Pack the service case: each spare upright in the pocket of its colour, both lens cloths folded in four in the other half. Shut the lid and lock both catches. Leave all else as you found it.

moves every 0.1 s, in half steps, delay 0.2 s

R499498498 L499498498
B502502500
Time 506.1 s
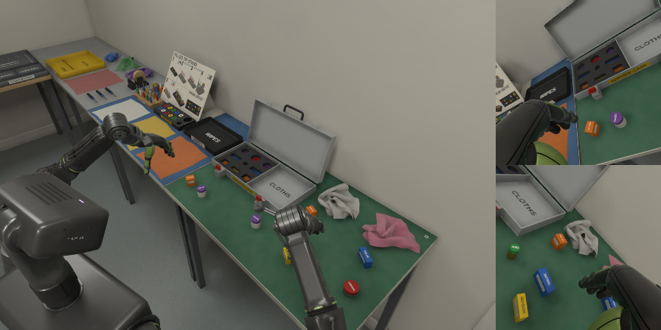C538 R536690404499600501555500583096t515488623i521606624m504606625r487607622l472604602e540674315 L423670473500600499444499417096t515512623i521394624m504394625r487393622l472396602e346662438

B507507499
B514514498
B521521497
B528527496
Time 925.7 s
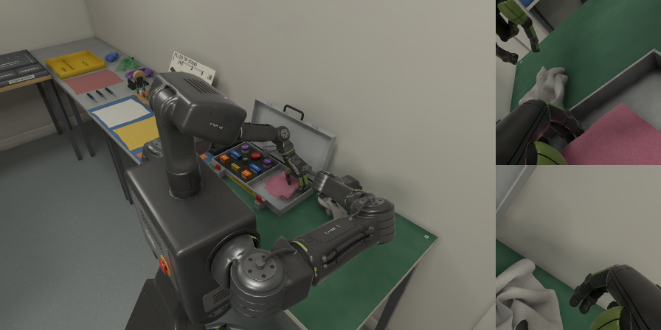C538 R586706466521597516578474557036t515522625i524572625m507572625r490540566l479539559e569636373 L546725501501600500431500573041t515481624i524425626m506425625r490460566l479461559e469651490

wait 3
L499494496
L499490496
L497486497498500499500e504492501
L498486499
L498486499
L497486497499500498500
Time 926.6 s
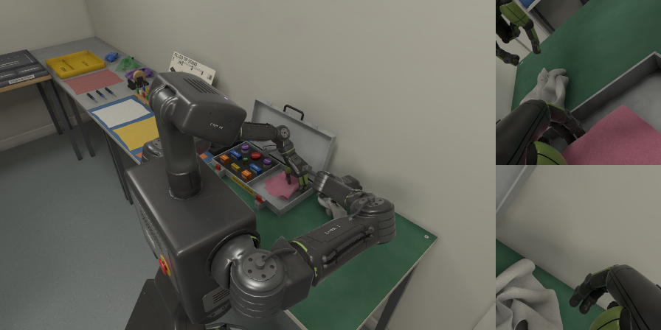C538 R586706466521597516578474557036t515522625i524572625m507572625r490540566l479539559e569636373 L546724501501600499432501573041t515481624i524425626m506425625r490460566l479461559e469650490

L497484497
L497484497498500499500
L499486496
L497486497
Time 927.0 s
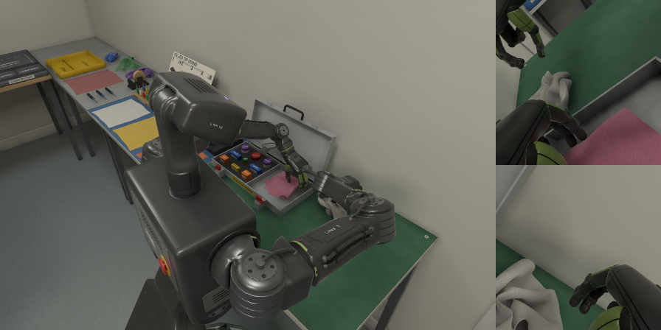C538 R586707466521597516578474557036t515522625i524572625m507572625r490540566l479539559e569636373 L546722501502600498431502573041t515481624i524426626m506425625r490460566l479461559e467649491

L497486497499500498500
L497486497
L497486497498500499500
L499484496498500499500
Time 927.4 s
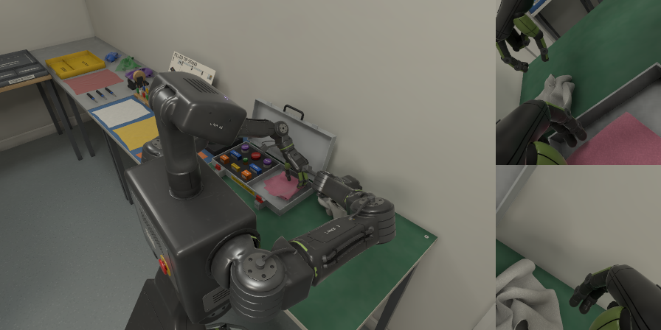C538 R586707466521597516578474557036t515522625i524572625m507572625r490540566l479539559e569636373 L546719501503600497431504573041t515481624i524426626m506425625r490460566l479461559e466648492

L499484496
L499486496498500499500
L497488497
L497490497
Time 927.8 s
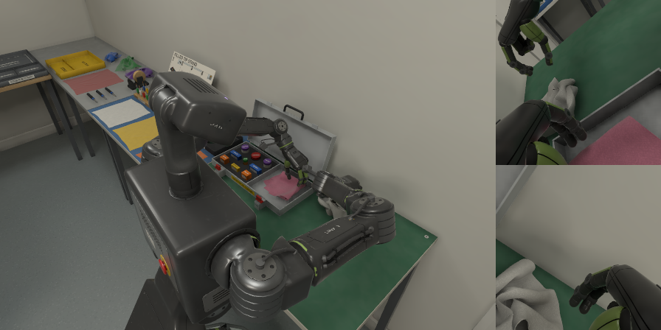C538 R586706466521597516578474557036t515522625i524572625m507572625r490540566l479539559e569636373 L546717501504600496431506573041t515481624i524426626m506425625r490460566l479461559e465647492

hold
hold
hold
L490498492497500497500
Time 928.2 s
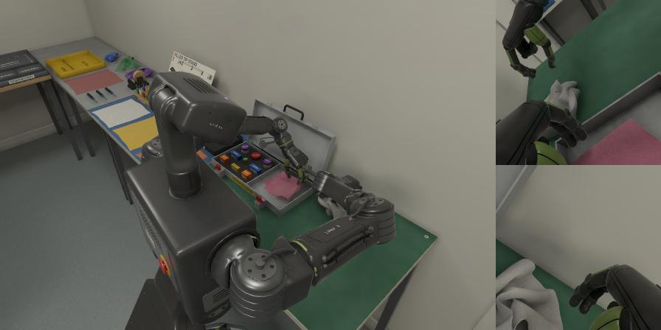C538 R586706466521597516578474557036t515522625i524572625m507572625r490540566l479539559e569636373 L545715501504600495432507573041t515481624i524426626m506425625r490460566l479461559e465646493

L479498485494500493500
L466500480492500492500
L458500476491500490500
L456500475488500487500e446506509
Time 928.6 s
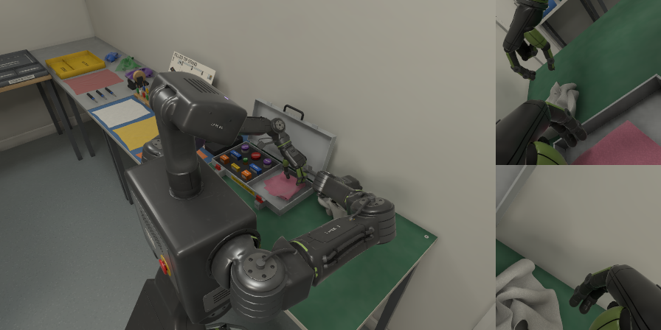C538 R586707466521597516578474557036t515522625i524572625m507572625r490540566l479539559e569636373 L544715500507600493432510572041t515481624i524426626m506425625r490460566l479461559e461647493

L455504473488500487500
L457510472489500491500
L461516473492500494500
L469520477
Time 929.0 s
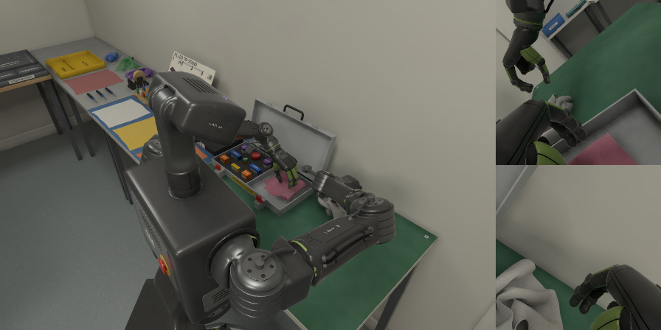C538 R585706466521597516578474557036t515522625i524572625m507572625r490540566l479539559e569636373 L535716495515598485433521571041t515481624i524426626m506425625r490460566l479461559e449648495

L474520482
L479516485
L487512489
L494506493
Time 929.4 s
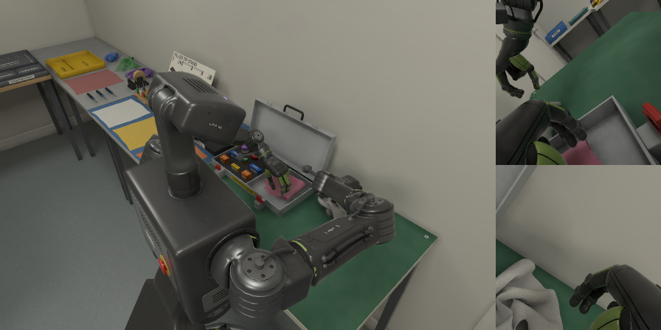C538 R586706466521597516578474557036t515522625i524572625m507572625r490540566l479539559e569636373 L528720491518597481434526570041t515481624i524426626m506425625r490460566l479461559e441650495

L497500497
hold
hold
hold
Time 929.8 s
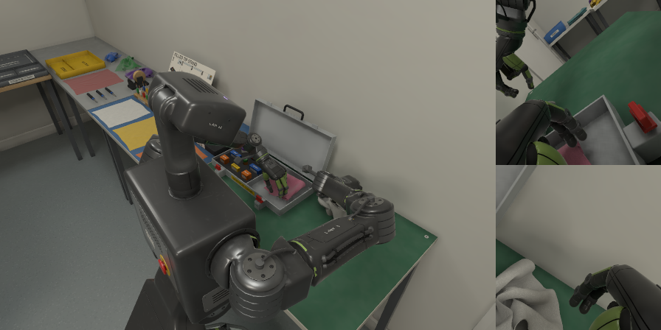C538 R586707466521597516578474557036t515522625i524572625m507572625r490540566l479539559e569636373 L526723489518597481434526570041t515481624i524426626m506425625r490460566l479461559e440651495

L501498498
L506500498
L506502500
L506504498
L503504497
L501504498
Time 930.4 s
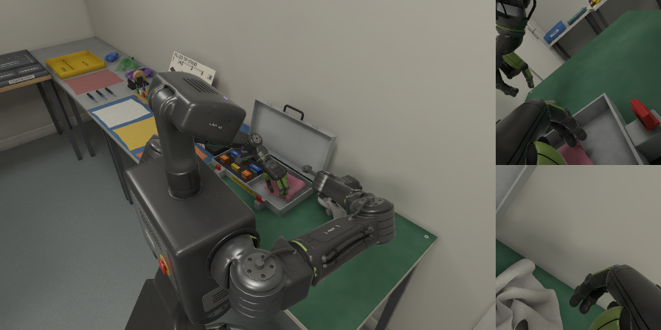C538 R586706466521597516578474557036t515522625i524572625m507572625r490540566l479539559e569636373 L527723490518597481434526570041t515481624i524426626m506425625r490460566l479461559e441652494

L499506498
L499506498
L499496498
hold
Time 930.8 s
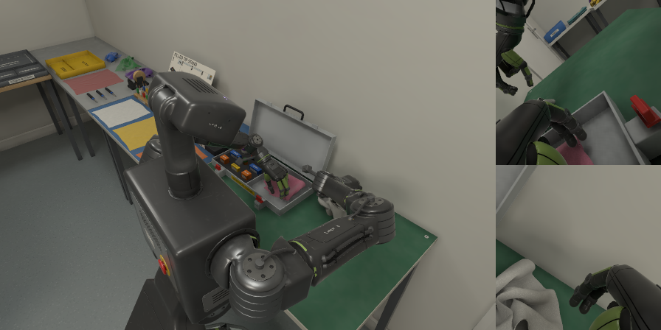C538 R585706466521597516578474557036t515522625i524572625m507572625r490540566l479539559e569636373 L528724490518597481434526570040t515480624i524426626m506425625r490460566l479461559e442653494

hold
L499498496
hold
hold
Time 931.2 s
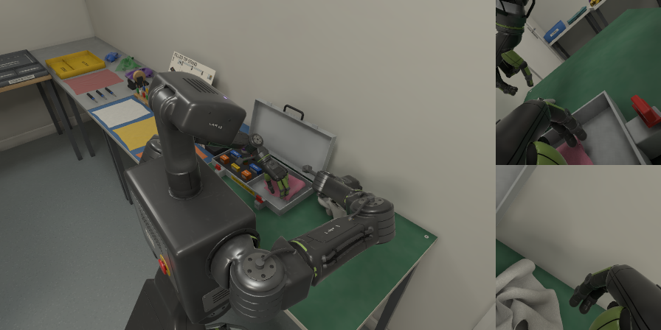C538 R586707466521597516578474557036t515522625i524572625m507572625r490540566l479539559e569636373 L528724490518597481434526570040t515481624i524426626m506425625r490460566l479461559e442653494

L498498499
L498498501
L497500505
L498500507
L496500509
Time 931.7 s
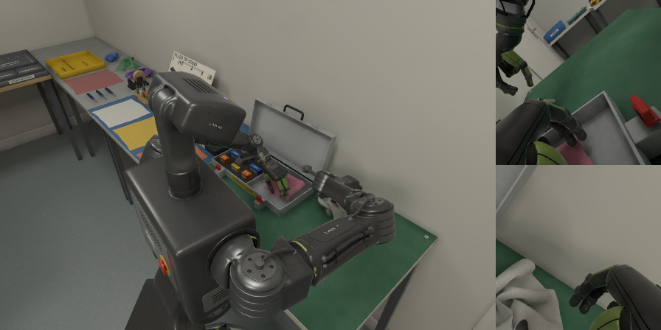C538 R586706466521597516578474557036t515522625i524572625m507572625r490540566l479539559e569636373 L528724490518597481434526570040t515480624i524426626m506425625r490460566l479461559e441653494

L496500509t499502500
L497502511t499503500
L495502512
L494500510
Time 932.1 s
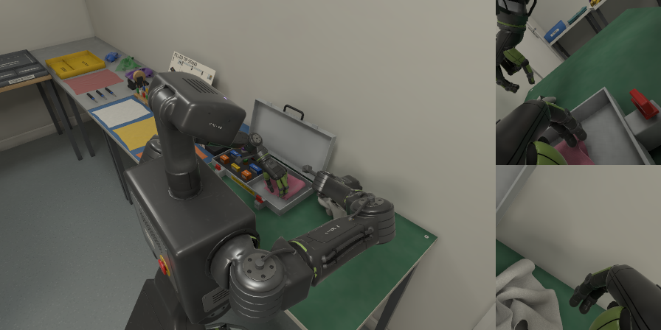C538 R586706466521597516578474557036t515522625i524572625m507572625r490540566l479539559e569636373 L527724492518597481434526570038t516478624i524426626m506425625r490460566l479461559e442653494

L495502512t498506501
L497502511t498507501
L496502509t498508501
L498502507t497509501
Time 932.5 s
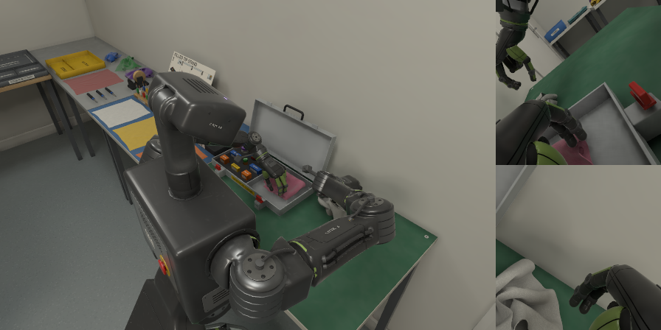C538 R586706466521597516578474557036t515522625i524572625m507572625r490540566l479539559e569636373 L526725495518597481434526570036t516477624i524426626m506425625r490460566l479461559e443653494

L497502505t497510501
L497502505t497511501
Lt497512501
hold
